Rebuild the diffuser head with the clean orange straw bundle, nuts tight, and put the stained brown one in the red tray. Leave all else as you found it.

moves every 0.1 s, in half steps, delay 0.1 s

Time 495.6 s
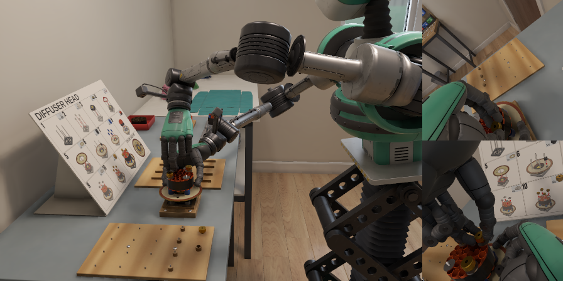C520 R478604461492549413400499509047t517505624i515589626m506544574r490540566l479539559e557579568 L473591461500600500529500596008t516466624i523443624m506442624r490460560l479460554e523517414

Rt497499499 L498500496500626500500t499487496r500499497l500499498
L498500496500626500500e532476396
L498500496501626498500
Rt498498500 L498498496501622498500
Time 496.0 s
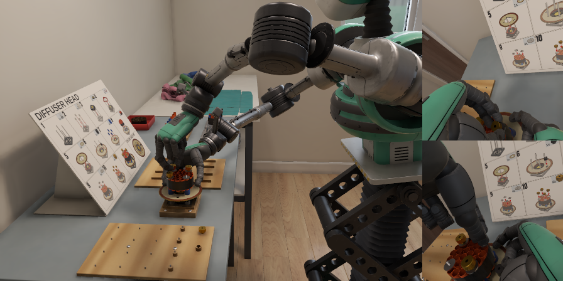C520 R478604461492549413400499509047t517505624i515589626m506544574r490540566l479539559e557579568 L473591461500600500593500537008t517465624i523443624m506443624r490459557l479459552e529512394

Rt498499500 L497498495502614501500t498488496r499499499l500499499e538514412
Ri499500499 L495500496502606501500
L497500497502596501500
Rt498499500 L495498496503584500500t497490497r500498499
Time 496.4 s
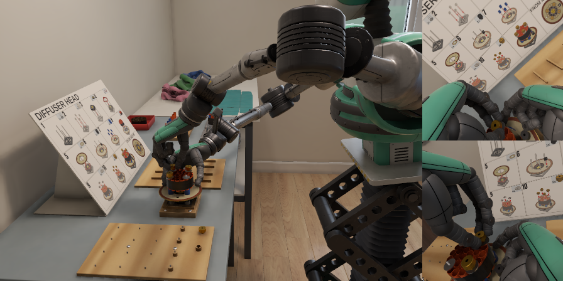C520 R478604461492549413400499509047t517505624i515589625m506544574r490540566l479539559e557579568 L473591461501600499595499468008t517464624i524442625m506442624r490459557l478458551e535514382

L494498498503578500500
Rt499500500 L494500500503576500500e497560482
L494500500503578500500e490586487
Rt498500501i498499501 L496500499503582500500
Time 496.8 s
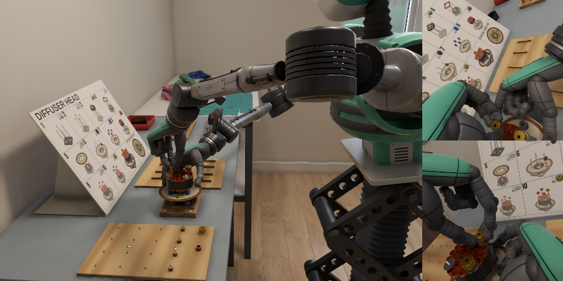C520 R478604461492549413400500509047t518505624i515590625m506544574r490540566l479539559e557579568 L473591461501600499556499417008t515465624i524442624m506441624r490457556l478458551e535527376

Ri499499501 L496502499503590500500t498488496i499506498m500505498
Rt498500501i498498501 L496500499501602498500
L497502500501614498500e454532582
L497500503501622498500
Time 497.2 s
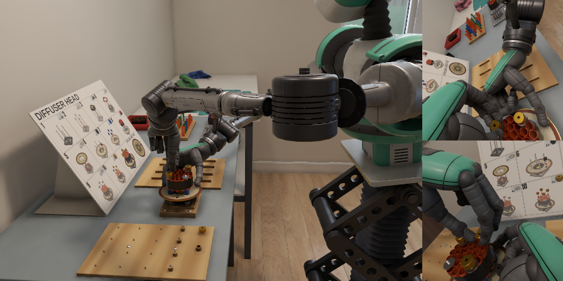C520 R478604461491549413400499509046t518505625i515589626m506544574r490540566l479539559e557580569 L473591460500600499492499400007t515464624i524442624m507441624r490457556l478458551e529537386

Rt498499499 L497500503501626498500
L499502504501626498500e461506648
L499500504501610498500t499493498i499504499m500504499
Ri499499499 L500498503498562499500t500498500i500501500m500501500
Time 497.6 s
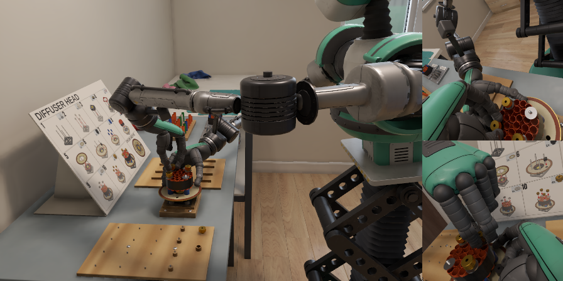C520 R478604461491549413400499510047t518505624i515589626m506544574r490540566l479539559e557579569 L472591460500600500418500442007t514464624i524442624m507441624r490457556l478458551e521538412

L502500501498504499500t500501500i500499500m500499500
L501502498498444499500t500501500i500498500m500498500
L500502497500404500500t500502500i500498500m500497500e520498383
Rt498500500 L498500499500382500500i500497500m500497500
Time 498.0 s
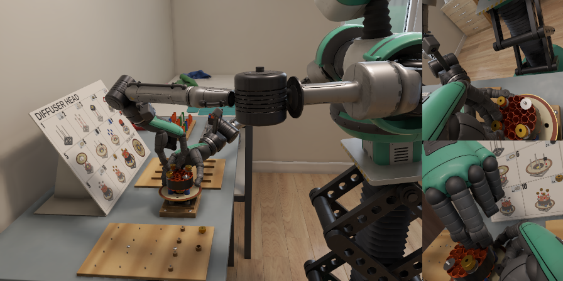C520 R478604461491549413400499509047t518504624i515589625m506544574r490540566l479539559e557580568 L472591461500600499418500443011t515467624i524441625m507440624r490457556l478458551e521539410

L500498500502376501500t500502500i500497500e546486368
L500498500502376501500
L501496498503382500500t500503500i500498500m500499500r500501502l500501501e550460409
L500496500504398501500m500498500r500502506l501502505
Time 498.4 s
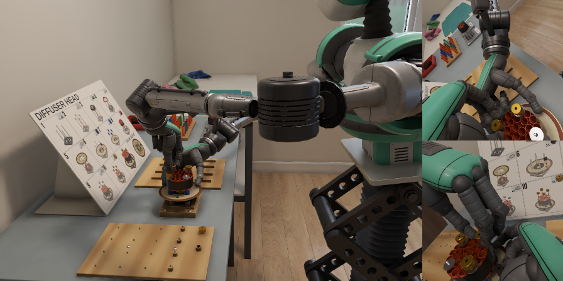C520 R478604461491549413400499509047t518504624i515589625m506544574r490540566l479539559e557579568 L472591460500600498489498401016t515468624i524437625m507437624r490457556l478458551e529536385

Rt498501500i498498501 L500498500503412503500m500498501r500502504l500502504
L500500500502418501500i500499501r500501507l501502504e519448484
L500498500501420498500t500501500r500501505l500501504
Rt499501500 L500498500501422498500r500501505e504448508
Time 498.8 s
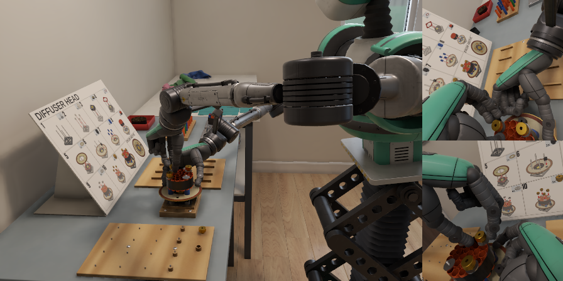C520 R478604461491549413400499509047t517504624i515589626m506544574r490540566l479539559e557579568 L472591460500600499559500419020t515470624i524436625m507435625r490459562l478461556e536523376

L500502500500422500500r500500502
L498500499499414502500r500500501l501500502e489464532
L497498500500404500500
L497498500500396500500
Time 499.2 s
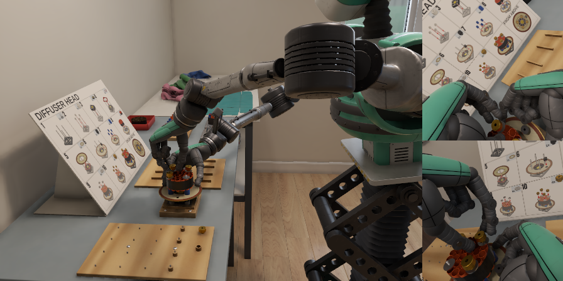C520 R478604461491549413400499509046t517505624i515589626m506544574r490540566l479539559e557580569 L473591460500600500594500465021t514471624i524436626m507435625r490460566l479461559e534516381

Ri498499499 L497500500498386499500e462486583
L497500500497378500500
Ri499499499 L499500502497374500500e461502608
Rt500501500 L502502501497374500500
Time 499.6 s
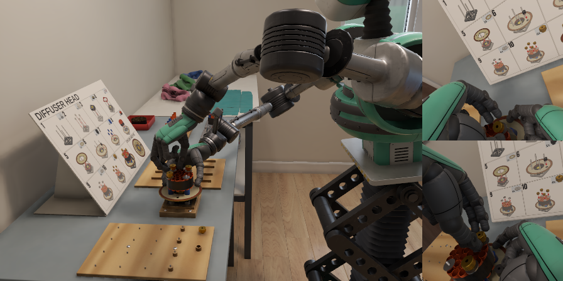C520 R478604461491549413400499509046t517505624i515589625m506544574r490540566l479539559e557579568 L472591460500600501590500544021t514471624i524436626m507435625r490460566l479461560e527515399

L502502501498374499500e472528605
L503500503498374499500t501500500
Ri498499500 L504502501500374497500m499500500
Rt499500500 L504506501500374497500t501495500i500506500m499504500e491552579
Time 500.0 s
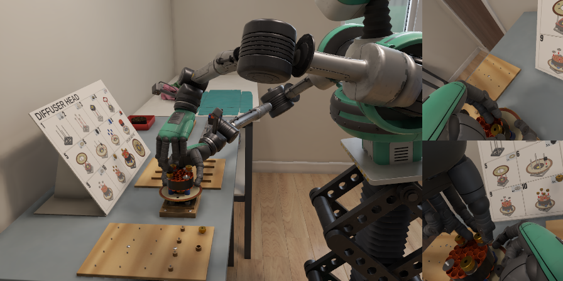C520 R478604461491549413400499509046t518505624i515588625m506544574r490540566l479539559e557579568 L472591460499600500532500595021t514472624i524436626m507436625r490460566l479461560e522520414

Rt498500500 L503504500500374500500t500495500m500505500e498540574
L502500501500394500500m500505500
Rt498499501 L500498500500440500500t500499500m500501500
Rt498499501i498500501 Lt500496499i499503499m500501499r500500499l500500499e501504511
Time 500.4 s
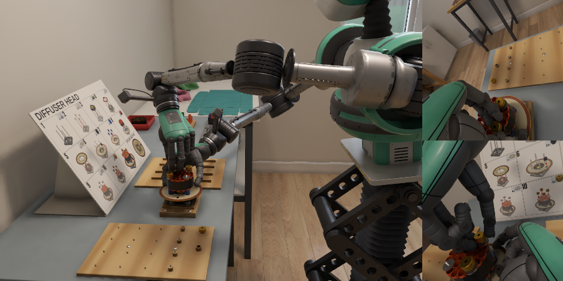C520 R478604461491549413400499509046t518505624i515588625m506544574r490540566l479539559e557579568 L473591461500600500445500583012t515468625i524441626m506440625r490460566l479461560e521530430

Rt497499500 L500500500500498500500t501491497i499505498m500503498r500500497l500500498
Lt501486495i498507497m500505497l501500497
Rt496499499 Lr500500497
Ri498501499 L498500499500520500500t501487496i499507498m500504499r500500497l501499497
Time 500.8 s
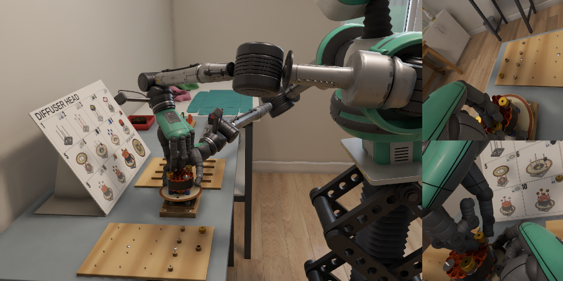C520 R478604461491549413400499509046t517505625i515588626m506544574r490540566l479539559e557579568 L473591461500600500442501582008t515466624i523443625m506442624r490460563l479461557e522529431

L500498497500564500500r500500497
Ri498502499 L500498497500604500500r500500497l500500498e501450449
L498498496500622500500r500500497l500500498
L498500496501624498500e511444425
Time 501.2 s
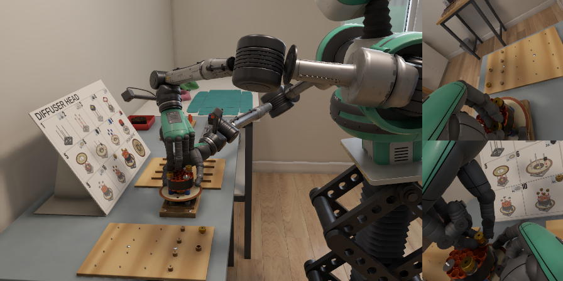C520 R478604461492549413400499509046t517505624i515588625m506544574r490540566l479539559e557579568 L473591461500600500490500599007t515466624i524444625m506443624r490460560l479461555e522521422

L498500496501624498500r500499497l500499498
L498498496500624500500
L497498495500624500500e527470400
L497500495500624500500r499499499l500499499
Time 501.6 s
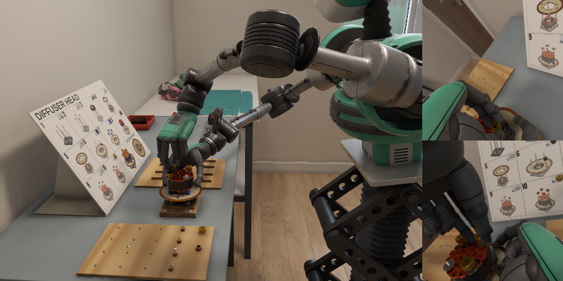C520 R478604461492549413400499509046t517505624i515589625m506544574r490540566l479539559e557580569 L473591461500600500563500578007t516466624i524444625m506443624r490459558l479460553e525515409

Rt497499500 L498498496501624498500e538494393
Ri498501500 L498500496501622498500e540506400
L495498496503612500500t498488496r500499499l500499499
L495500496503602500500e533514433
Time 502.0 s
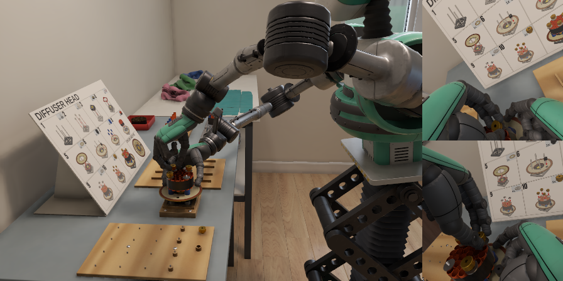C520 R478604461492549413400499509047t517505624i515589625m506544574r490540566l479539559e557579568 L473591461501600499600499490007t517465624i524443625m506443624r490458557l478459552e533514385

Rt498499500 L495500496503590500500
L495498496502580501500
L494498498504574501500
L493500499503574500500e496568481
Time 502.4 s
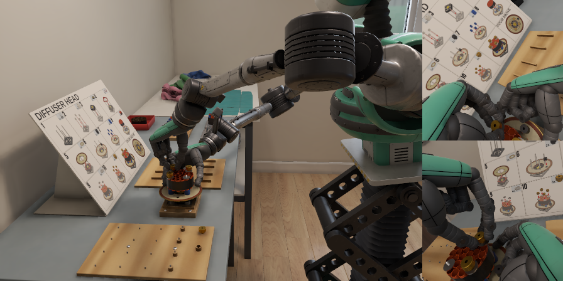C520 R478604461491549413400499509047t517505624i515589626m506544574r490540566l479539559e557580569 L473591461500600499575499433007t516465624i524443625m507442625r490458556l478458551e536518378

Ri499502499 L493500499503578500500e489590488
L494500498501580498500
L494500498501588498500m499505497r500499500
Rt498499500 L496500499500602497500
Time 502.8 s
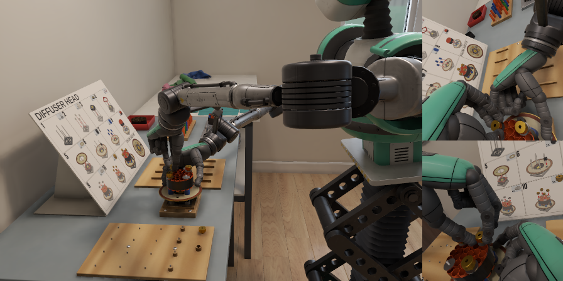C520 R478604461492549413400499509047t517505625i515589625m506544574r490540566l479539559e557579569 L473591460500600499534499406007t516465624i524443625m507442625r490458556l478458551e535531377

L494502500501614498500
Ri499500500 L496502502503622497500e451522611
L497500503501624496500
Rt498499499 L497500503500626497500
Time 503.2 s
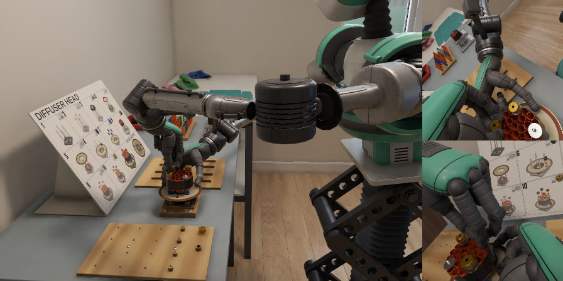C520 R478604461492549413400500509047t518505625i515590625m506544574r490540566l479539559e557579568 L472591460499600500448499415007t516464624i524443625m506442624r490457556l478458551e523538399

L500500503500606497500t499494498i499505498m500503499
Lt500499500i500501500m500501500
Ri499499501 L500500500498496499500t500501500i500499500m500499500e500494500
L500500497498440499500t500501500i500498500m500498500e508494428
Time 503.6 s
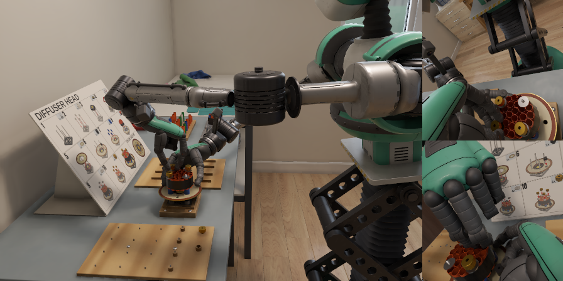C520 R478604461492549413400499509047t518504624i515590625m506544574r490540566l479539559e557579568 L472591461500600500410500457008t516465624i525443625m506442624r490457556l478458551e521539415

L500500497500400500500t500502500i500498500m500497500
Ri498499500 L498500499500380500500t500502500i500497500m500497500e535496362
Rt498500501 L500498497501376498500t500503500i500496500m500497500
Rt499501501 L500498497503376500500t500501500m500499500e553478388
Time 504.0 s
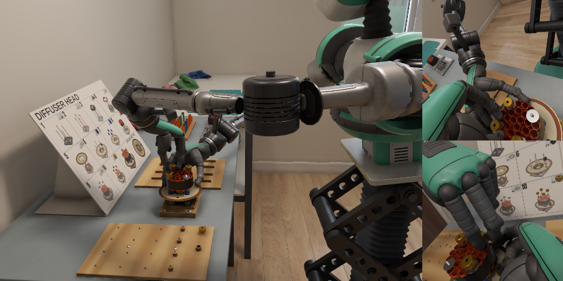C520 R478604461491549413400499510047t517504624i515589626m506544574r490540566l479539559e557579569 L472592460500600498449498414013t516468624i525440626m506439624r490457556l478458551e524538395

L500498500504382501500t500501500i499496500m500499500r500501502l500501501e549460413
L500496500503398503500t500501500m500499501r500500504l501503503
Rt498501500i498499499 L500500500503412500500m500498501r500501504l500501504
L498500499503418500500t500502500r500502507l500501503e517448486
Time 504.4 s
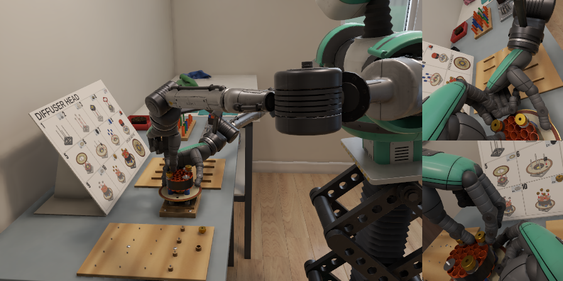C520 R478604461491549413400499509047t517505625i515590626m506544574r490540566l479539559e557579568 L473591460500600499535499406018t516470624i524435626m506437624r490458559l478460553e535529376

L500500500500420500500l500499504
L500498500500422500500l501501505
L500498500500422500500r500500502l501501504e496462520
L498500499500414500500
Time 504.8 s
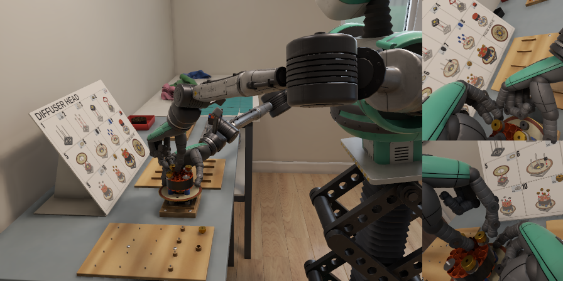C520 R478604461492549413400499509047t517505625i515590625m506544574r490540566l479539559e557579568 L473591460500600500580500440020t515471624i524435626m506436625r490460565l479460558e536519377

L497500500498404499500r500500501e477478546
Ri498498500 L496498502500394500500
L497500500497384500500e461484587
Rt498501499 L499500502497378500500m501499501
